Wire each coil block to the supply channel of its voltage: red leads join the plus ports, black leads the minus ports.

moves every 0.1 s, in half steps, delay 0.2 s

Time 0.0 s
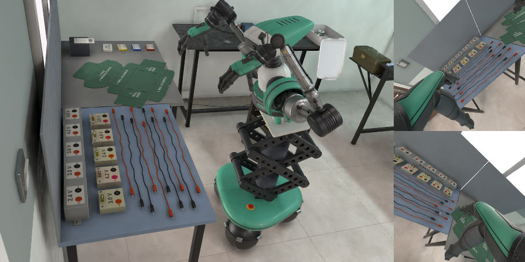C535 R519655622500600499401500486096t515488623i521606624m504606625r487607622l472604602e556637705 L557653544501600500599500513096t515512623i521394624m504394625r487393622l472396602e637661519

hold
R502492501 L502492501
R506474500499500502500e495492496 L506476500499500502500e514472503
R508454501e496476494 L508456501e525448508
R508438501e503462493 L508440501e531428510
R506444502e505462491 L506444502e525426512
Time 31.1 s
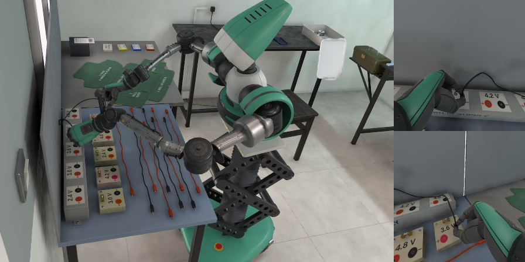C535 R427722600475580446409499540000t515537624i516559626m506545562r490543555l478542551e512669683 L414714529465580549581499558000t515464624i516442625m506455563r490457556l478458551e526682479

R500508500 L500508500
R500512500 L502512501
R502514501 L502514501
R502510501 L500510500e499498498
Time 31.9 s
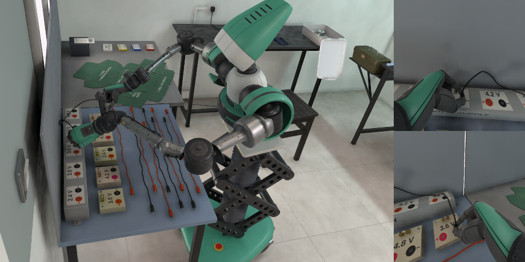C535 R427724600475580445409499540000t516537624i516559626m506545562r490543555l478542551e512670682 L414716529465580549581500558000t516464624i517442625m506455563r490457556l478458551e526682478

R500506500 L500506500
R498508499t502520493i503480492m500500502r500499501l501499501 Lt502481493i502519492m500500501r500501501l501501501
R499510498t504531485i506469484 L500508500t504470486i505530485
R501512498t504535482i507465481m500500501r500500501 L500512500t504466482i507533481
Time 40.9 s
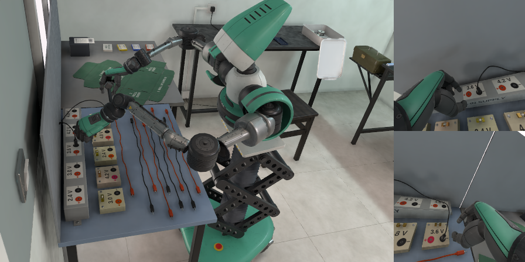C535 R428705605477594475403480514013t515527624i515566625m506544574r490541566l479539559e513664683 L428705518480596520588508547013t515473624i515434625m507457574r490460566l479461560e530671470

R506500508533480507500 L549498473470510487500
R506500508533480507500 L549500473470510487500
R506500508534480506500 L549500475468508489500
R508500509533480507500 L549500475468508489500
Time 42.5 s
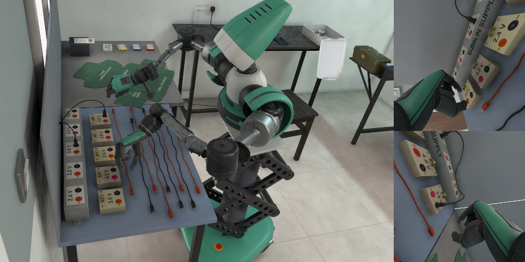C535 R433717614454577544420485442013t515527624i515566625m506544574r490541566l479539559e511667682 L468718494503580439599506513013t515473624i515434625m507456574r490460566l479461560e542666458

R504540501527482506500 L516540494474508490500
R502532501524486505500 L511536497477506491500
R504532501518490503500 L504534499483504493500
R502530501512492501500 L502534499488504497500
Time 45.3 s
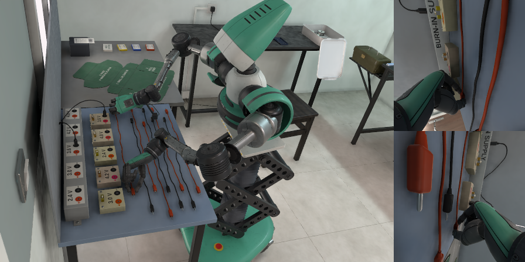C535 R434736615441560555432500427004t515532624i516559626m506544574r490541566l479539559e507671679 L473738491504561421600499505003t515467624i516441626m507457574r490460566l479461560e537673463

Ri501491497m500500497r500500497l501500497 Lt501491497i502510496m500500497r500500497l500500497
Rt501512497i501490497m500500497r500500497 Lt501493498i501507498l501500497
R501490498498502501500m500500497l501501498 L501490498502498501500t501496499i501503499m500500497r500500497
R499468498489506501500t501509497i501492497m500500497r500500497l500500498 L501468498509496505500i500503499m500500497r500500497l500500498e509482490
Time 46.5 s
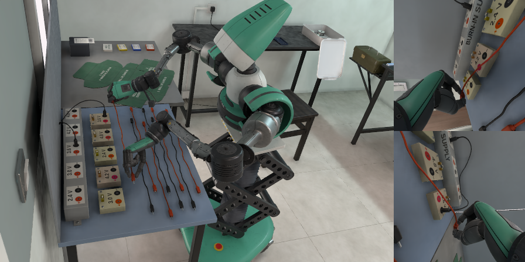C535 R433714604452577542419480445002t515534624i516558626m506544566r490541559l479540553e503666675 L472714489502580441597512519002t515466624i516443625m507456567r491459560l479460554e548664454

R491440402469518499500 L495440480527488516500
R490448397469520499500m500500501 L493448479525488515500
R492464396467520499500 L495462480527486516500
R492478391467520499500e457500411 L494474477529486517500
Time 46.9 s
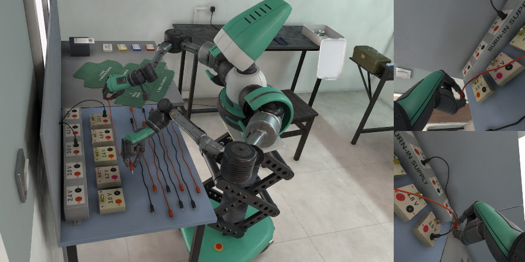C535 R431701585458585530412470462002t515534624i516558626m506544566r490541559l479540553e492663661 L471701486497590457593518531002t515466624i516443625m507456567r491459560l479460554e555661451

R492488391465520498500t501506498i501494498e463504404 L494486477528486518500
R492492390465520498500t501507498i501493498m500500499e469508404 L495494476528486518500
R492498391465520498500t501508497i501492497m500500498r500501499l500501499e478516404 L496500478528486518500
R492498391466520501500t501509497i501491497r500501498l500501498e484516402 L494500477529486517500
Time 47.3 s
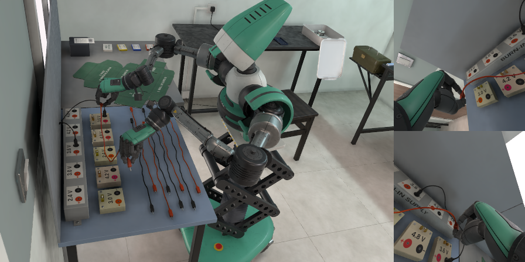C535 R429696562463592515408465483002t515534624i516557625m507544567r490541559l479540553e484664641 L470697482490596474587521544002t515466624i516443625m507456567r491459560l479460554e561662448

R492498391466520501500t502511497m500501498e491516400 L494498477529486517500
R494500390465520498500i502491497m500501498r499501498e498516399 L496500478528486518500
R492500390465520498500e506514400 L496500478528486518500
R492502391465520500500e515514398 L496504478528486518500
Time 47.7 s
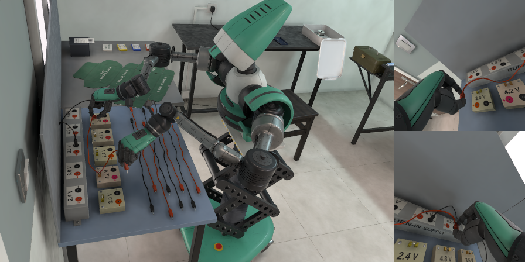C535 R427697540464593498407465505002t515534624i516557625m507545564r490542557l478541552e482667621 L468697478480598492580521557002t515466624i516443625m507456567r491459560l479460554e568664446

R494504392465520500500e523514398 L494508477528486518500
R493510394465520500500e530510396 L496516478529486517500
R494516398465520498500e535500400 L496526478529486517500
R493522409465520500500e540498410 L497534480529486517500
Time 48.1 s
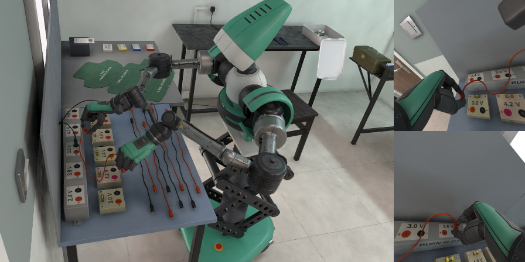C535 R426697517464591481409470527002t515534624i517557625m507545563r490543556l478541551e486669599 L466698474468594509571518568002t515466624i516443625m507456567r491459560l479460554e575665445

R495524424465520500500e542508420 L496544484528486518500
R497530439466520501500e542514433 L498550487526486518500
R496538455471518500500 L499562489523488515500
R496542470477512500500 L500570494518492511500
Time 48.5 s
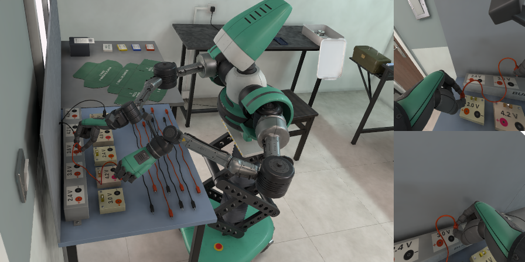C535 R424702498461585465414479546002t515534624i517557625m507545563r490543556l478541551e495670582 L465705471455586524562511578002t515466624i516443625m507456567r491459560l479460554e581667444

R497544482485508500500t502509497i500492497l500500499 L501572496512494508500
R498538493t502508498i500493498 L501562498
R500526500t502504499i500497499l501500500 L500544500
R502512501m500499502r500500501l501500502 L499522502
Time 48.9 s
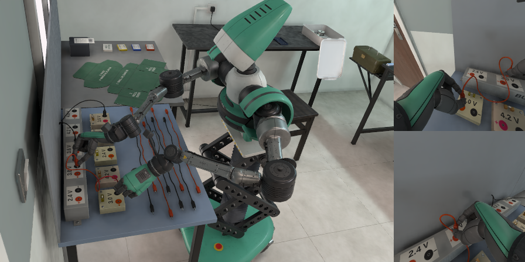C535 R424710492458580457418487556002t516534624i516557625m507545563r490543556l478541551e500674576 L465719470448580531557505582002t515466624i516443625m507456567r491459560l479460554e582671444

Rr500499502l501499502
Rt500505499m500499503r500499502
R499500502
hold
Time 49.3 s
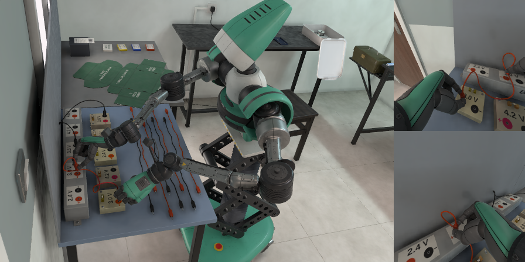C535 R424713492458580457418486556002t517534624i516558625m507544565r490542558l479541552e500675576 L465723470448580531557505582002t515466624i516443625m507456567r491459560l479460554e582672444

hold
R510498486
R517498476
R514502479t501505498i501495498r500500501l500500501
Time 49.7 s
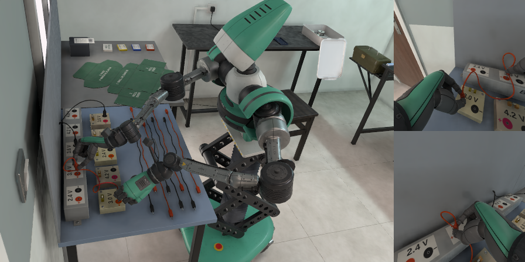C535 R424713492458580457418486556002t516534624i516558625m507544566r490542558l479540553e501675576 L465723470448580531557505582002t515466624i516443625m507456567r491459560l479460554e582672444

R501506496i501496499
R480506526i500496499
R464504546
R465500544
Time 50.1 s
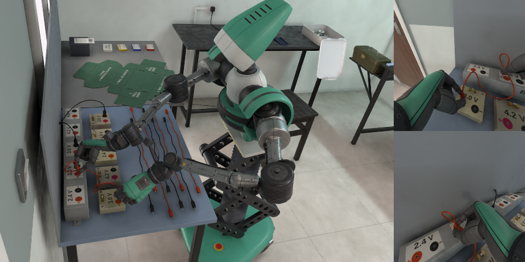C535 R426714489458580457418486555002t516534624i516558625m507544566r490542559l478540554e502675574 L465723470448580531557505582002t515466624i516443625m507456567r491459560l479460554e582672444

R481498522
R506494493
R521494477
R519494478
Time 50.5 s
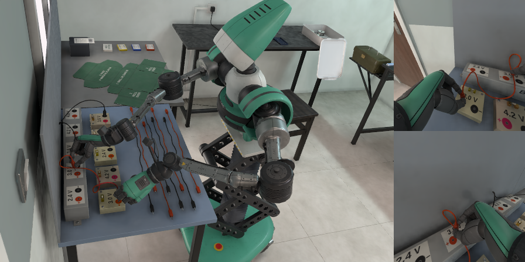C535 R420714496458580457418487556002t516534624i516558626m507544566r490542559l478540554e498676579 L465723471448580531557505582002t515466624i516443625m507456567r491459560l479460554e582672444

R507498491
hold
hold
hold
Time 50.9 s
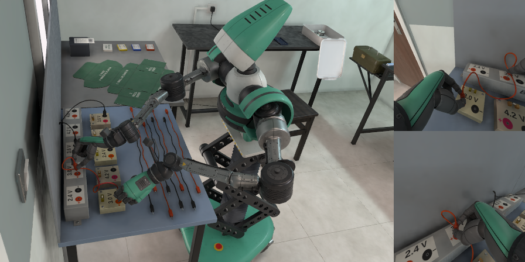C535 R423713492458580457418486556002t516534624i516558626m507544566r490542559l478540554e500676576 L465723470448580531557505582002t515466624i516443625m507456567r491459560l479460554e582672444

R506500500500500515500 L502502499495500503500
R512502501501500527500 L502504499492500506500
R510504501500500523500t500504499i501494498 L502504501
R504502501499500510500 L499502502
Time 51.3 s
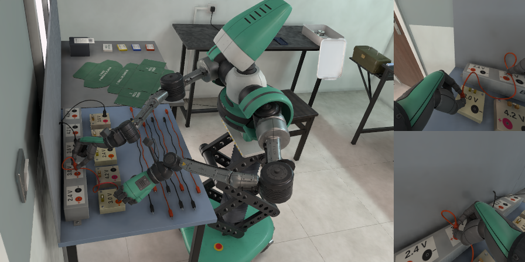C535 R423714492453577457419481556002t516534624i516558626m507544566r490542559l478540554e499677578 L465723470447580529557508582002t515466624i516443625m507456567r491459560l479460554e582672444

R501504498e501496498 L499502502
R502506499i500496499 L500506500
R500510500 L500510500
R499514502 L500514500
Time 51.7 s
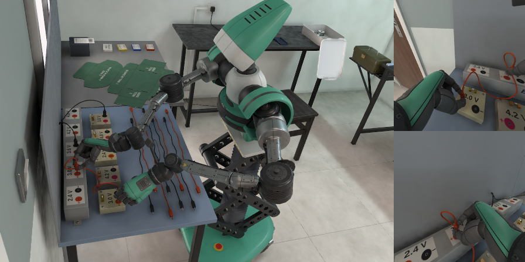C535 R424714492447573457421475556002t515534624i516557625m507544566r490542559l478540554e499678578 L465724470446579528556510582002t515466624i516443625m507456567r491459560l479460554e582672444

R499512502 L500512500
Lt501495498r499499499
Rt499505498i501494498 Li500503499m500500499
Rt499506498i501493498m500500499r500500499l501500499 L500502500t500495498i501504499l500499499
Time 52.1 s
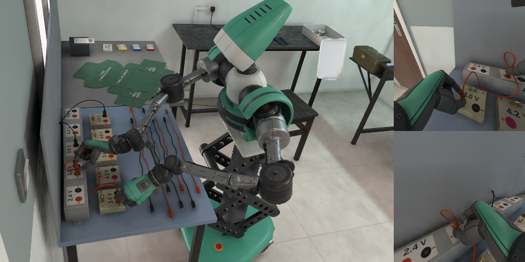C535 R424716493447573457420475555001t516535624i516558626m507544566r490542559l478540554e499679578 L465726470446579528556510582002t516466624i516443625m507456567r491459560l479460554e582673445

Rt499507498i501492497m500501498r500501498l501501499 Lt500494498i501506498m500500498r500500499
Rt500510497i502488496 Lt500491498i502509497l500499499
Rt501521492i504478490r500500499 Lt501482494i503519493
R498504499t503532485i507468483 L500502500t501480493i503520492m500499499r500499498l500500499
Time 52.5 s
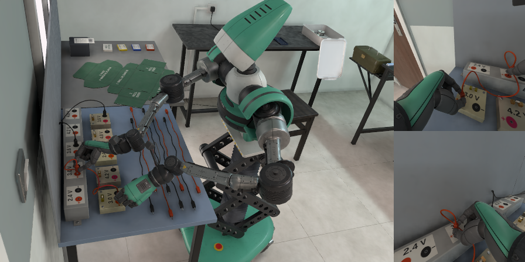C535 R424716493447573457420476555001t516535624i516557625m507545565r490542558l479541553e499679578 L465726470446579528556510582001t517465623i516442625m507456566r490458559l478459554e582673445

R498506501t503534483i507467481m500500499r500500499l500500499 L499506502t501478491i504522490m500499498l500500498
R498510501 L499510502t501475489i505525488r500499498e494496500
R498516501i507467481m500500499r500501498 L498514501t502472487i506529485
R498520501m500500499 L498520501t503469484i507532482m500500499
